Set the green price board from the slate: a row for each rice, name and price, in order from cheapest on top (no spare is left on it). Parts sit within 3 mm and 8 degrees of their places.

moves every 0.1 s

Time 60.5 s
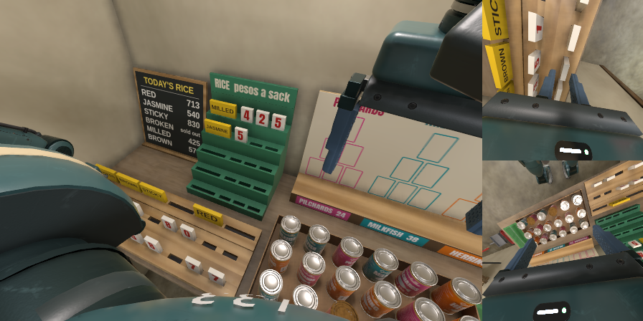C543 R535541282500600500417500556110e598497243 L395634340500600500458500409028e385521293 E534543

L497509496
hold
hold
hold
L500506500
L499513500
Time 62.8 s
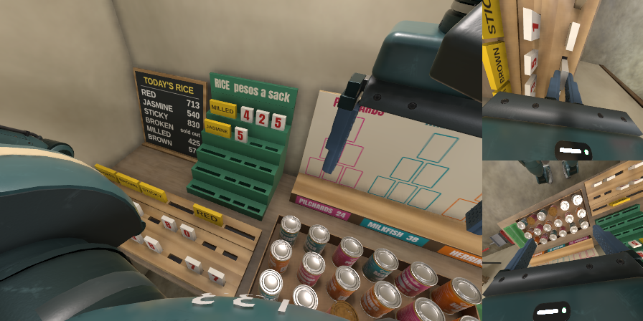C543 R535541282500600500417500556110e598497243 L395633340500600500458500409011e385520293 E534543

L510457512499500500500e497488483
L522462515
L535470516
L543479516
L547485515
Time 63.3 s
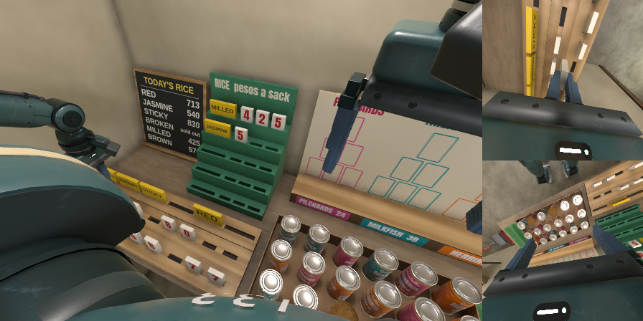C543 R535541282500600500417500556110e598497243 L406615347500600499458499409011e385518291 E534543

L549488514
L549489514
L549488515
L549488514
L548489514501500500500
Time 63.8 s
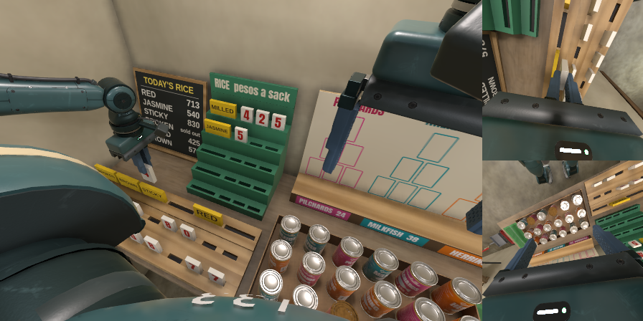C543 R535541282500600500417500556110e598496243 L436608356500600499458499409011e388529304 E534543

L548489514
L548489514
L549488515
L549488514
L549488514e539525531
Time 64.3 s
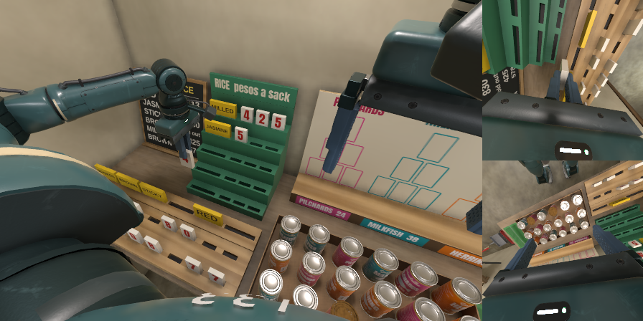C543 R535541282500600500417500556110e598496243 L464601364499600499458499409011e402549321 E534543

L548489514e540517528
L549489514e544515526
L549489514
L549488515
L548490516
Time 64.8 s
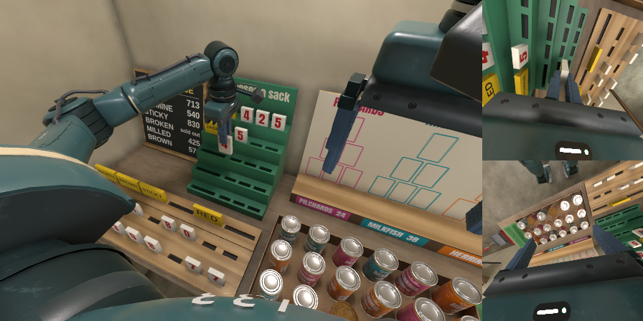C543 R535541282500600500417500556110e598497243 L491595372499600499458499409011e428556335 E534543

L546494518
L540502523
L532509527500500499500
L520511523
L509509515
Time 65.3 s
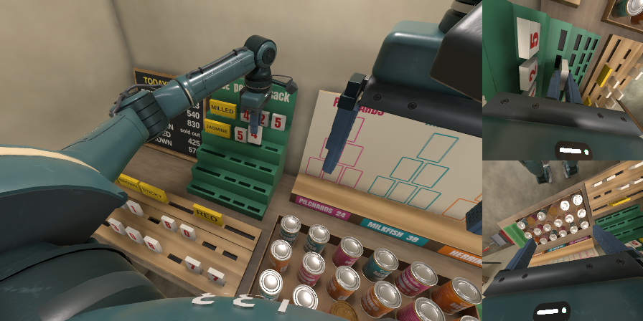C543 R535541282500600500417500556110e598496243 L511597384499600499458499409011e452556340 E534543

L503505508
hold
hold
hold
hold
L500503500
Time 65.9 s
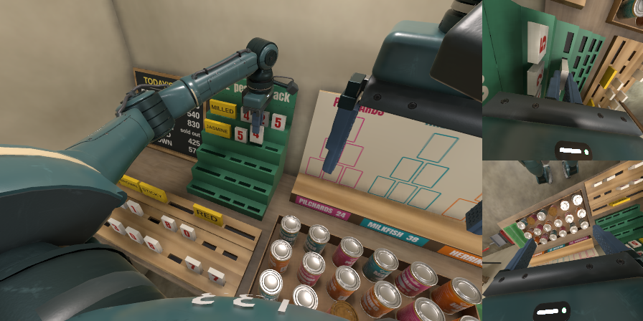C543 R535541282500600500417500556110e598497243 L512598386500600500458500409011e454556340 E534543

L500506500
L500508500
L500509500
L500510500
L500510500
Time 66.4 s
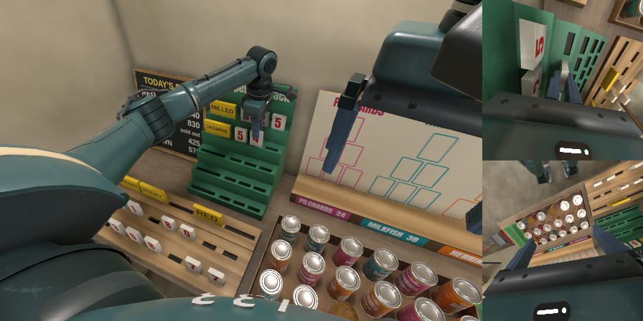C543 R535541282500600500417500556110e598497243 L512603386500600500458499409011e454558340 E534543

L500506500501501500500
L500502500
L500500500500500500500
hold
L500500500500500500511
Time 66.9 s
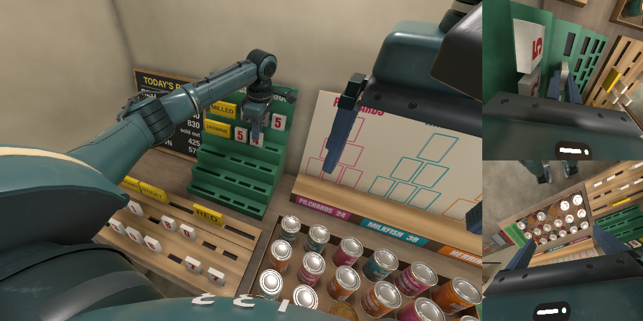C543 R535541282500600500417500556110e598497243 L512604386500600500458500409011e453559339 E534543

hold
hold
hold
L500499500
L500493500
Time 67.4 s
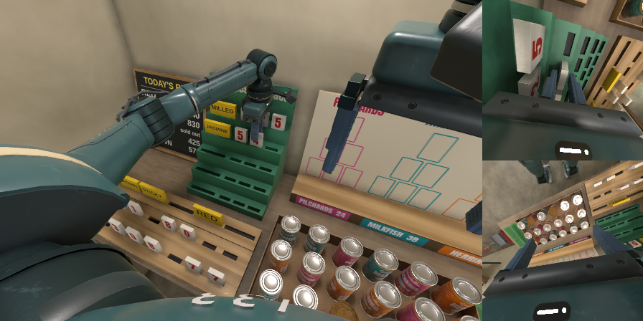C543 R535541282500600500417500556110e598497243 L512603386500600500458500409022e453558339 E534543

L499484499500500500506e497491502
L494474493e490488503
L487469485
L478481474
L470500465
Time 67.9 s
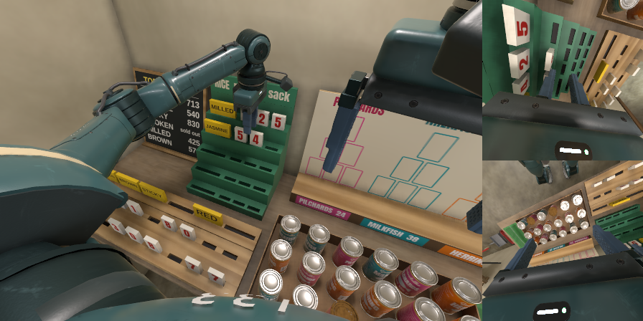C543 R535541282500600500417500556110e598496243 L504592377500600501458501409028e444555340 E534543

L467516463
L468525464
L469529465
L471529466
L470529466e460494480
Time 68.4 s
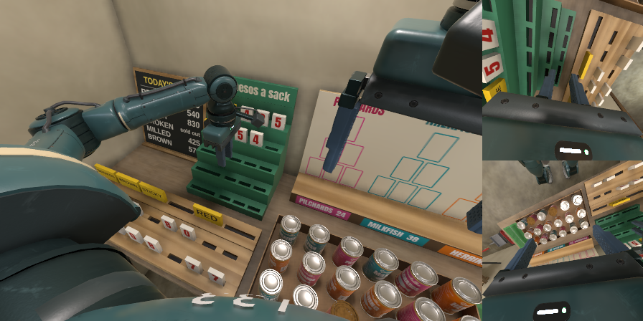C543 R535541282500600500417500556110e598496243 L489604360500600500458500409028e420559331 E534543

L470529466
L470529466
L470529466
L470530466
L471530467
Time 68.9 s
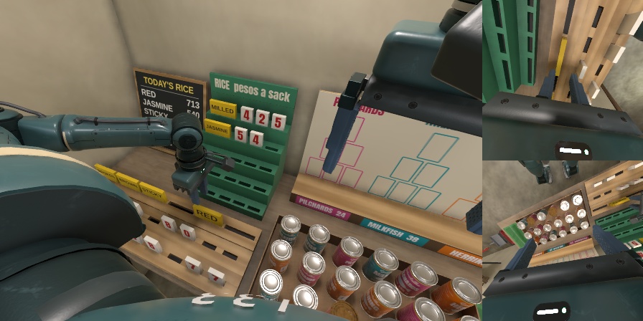C543 R535541282500600500417500556110e598497243 L470622338500600500458500409028e401552319 E534543

L475530470
L478531473
L486525482
L493516491
L497509496
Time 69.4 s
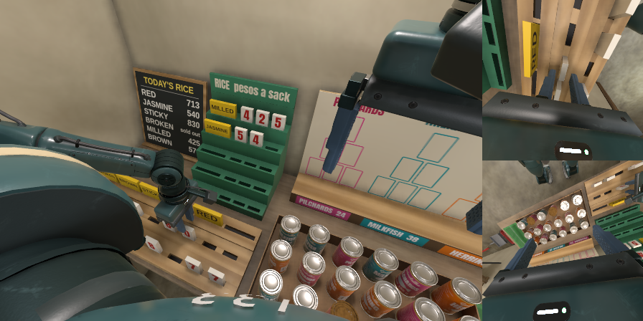C543 R535541282500600500417500556110e598497243 L462635328500600499458500409028e395547314 E534543

hold
hold
hold
L501506500
L501513500
L500516500499499500500
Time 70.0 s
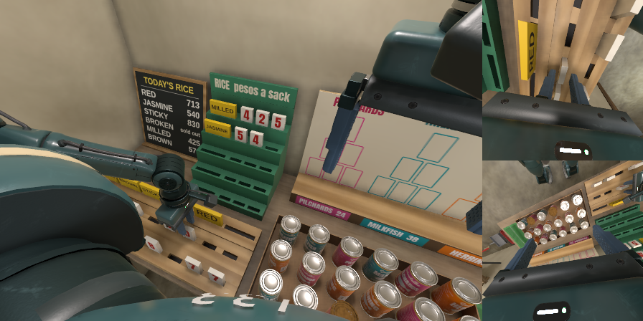C543 R535541282500600500417500556110e598496243 L462638328500600499458499409028e396549314 E534543

L500515500
L500509500500500500500
hold
hold
L500500500500500500478
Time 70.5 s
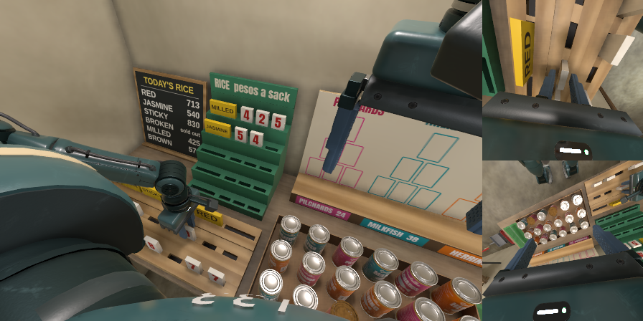C543 R535541282500600500417500556110e598496243 L462642328500600499458499409028e397551315 E534543

hold
hold
hold
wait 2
L500499500
L500494500
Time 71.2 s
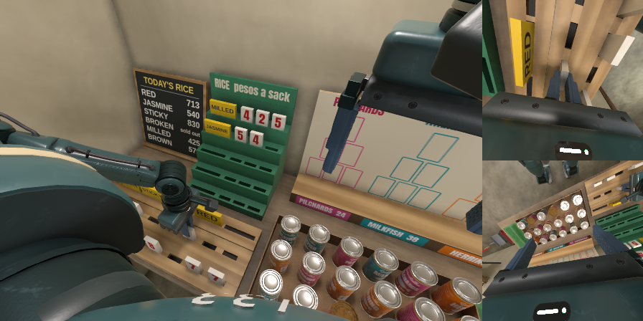C543 R535541282500600500417500556110e598496243 L462642328500600499458499409011e397551315 E534543

L500487500
L500478501
L502470502
L505462507
L510457514
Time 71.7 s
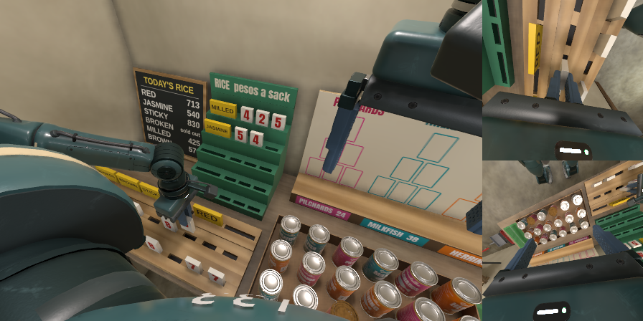C543 R535541282500600500417500556110e598496243 L463628329500600499458499409011e395545313 E534543

L519459520
L528465525
L535473527
L539478528e536527527
L540480528
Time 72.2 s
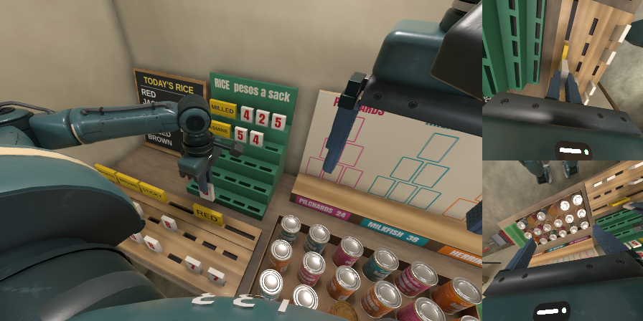C543 R535541282500600500417500556110e598496243 L479610343500600498458498409011e406555323 E534543

L540481527501500500500
L540481528
L540481528
L540481528
L540481528e546494516
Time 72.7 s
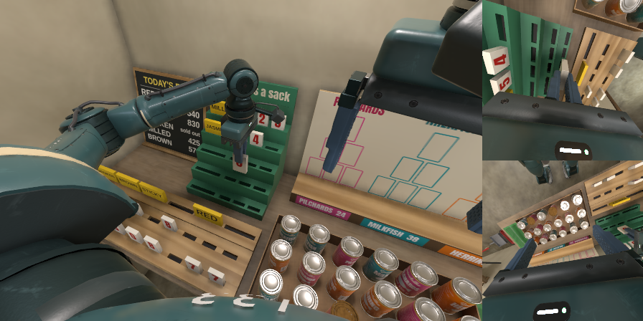C543 R535541282500600500417500556110e598496243 L501599359499600499458499409011e432561335 E534543

L540483529e544483515
L538487531e545482512
L533496533
L527506533
L518510526
